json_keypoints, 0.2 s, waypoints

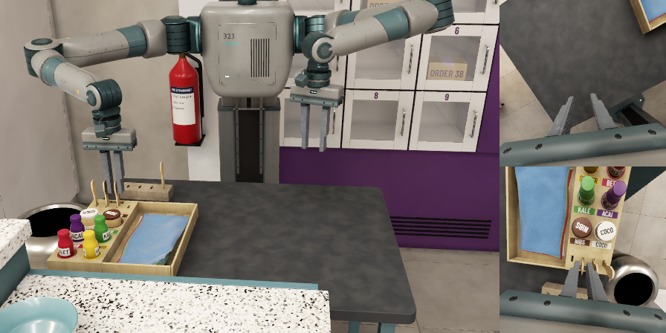R 581 -346 95, 0 0 -100, -8 -100 0, 16. L 529 185 199, 1 -1 -100, -43 -91 0, 38. Base. Camera 1843 41 731, -91 -2 -41, -2 100 -1
{"right": {"points": [580.7, -346.0, 215.2, 582.5, -327.8, 95.2, 579.6, -363.9, 95.1]}, "left": {"points": [527.8, 185.9, 319.1, 516.4, 158.7, 199.2, 541.2, 211.6, 199.1]}, "base": [0.0, 0.0, 0.000]}

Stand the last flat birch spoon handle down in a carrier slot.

{"right": {"points": [581.4, -345.7, 228.2, 583.2, -327.5, 108.3, 580.3, -363.6, 108.2]}, "left": {"points": [528.9, 186.9, 318.8, 517.0, 159.2, 199.0, 541.3, 212.3, 198.5]}, "base": [0.4, 0.0, 0.000]}
